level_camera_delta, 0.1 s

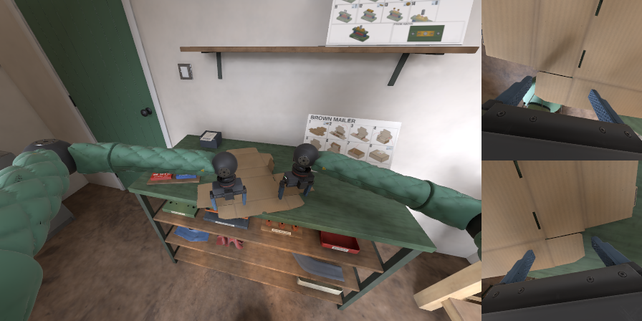R 230 536 489, -4 100 -1, 98 4 18, 110. L -47 535 437, 4 100 1, 98 -4 19, 110. Base. Head 3 35. Camera 563, 0 58 81, 100 0 0

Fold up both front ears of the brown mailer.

R499500497 L499500496 B500500500 E499500
